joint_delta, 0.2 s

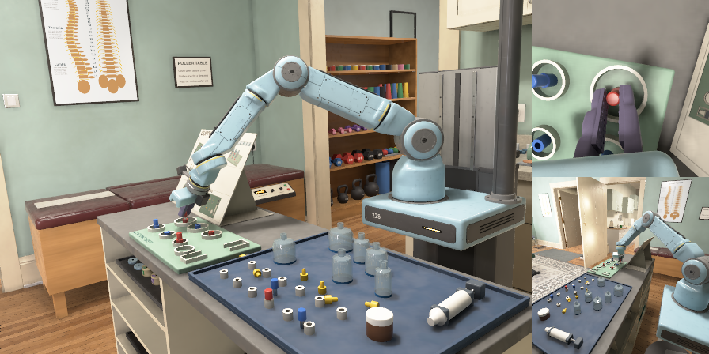R joints 39 56 15 84 -86 39 -90, 616 -399 52, 20 -53 -82, -94 -35 0, 13. Torso joints 519. Base. Camera 1108 762 373, -55 -81 -18, -82 57 -6

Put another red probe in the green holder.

R498505497500495496508499 B500500500
